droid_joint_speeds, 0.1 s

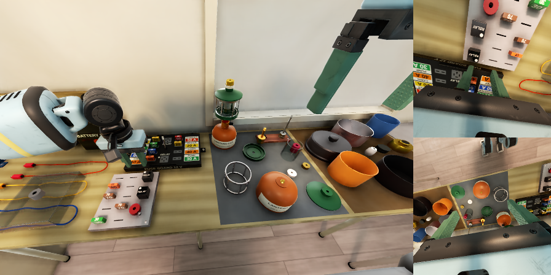R joints 8 135 60 111 -41 97 -124, 365 -231 362, 0 0 -100, 0 100 0, 110. L joints 124 43 -92 105 93 -89 62, 505 200 85, 1 -1 -100, 1 100 -1, 39. Torso joints 368. Base. Camera 211 -7 455, 73 -6 -68, -8 -100 0

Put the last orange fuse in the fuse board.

[0.00, 0.00, 0.00, 0.00, 0.00, 0.00, 0.00, 0.00, -0.05, 0.68, 0.04, 0.49, -0.05, -0.03, -0.19, 0.65, 0.000, 0.000, 0.000, 0.00]
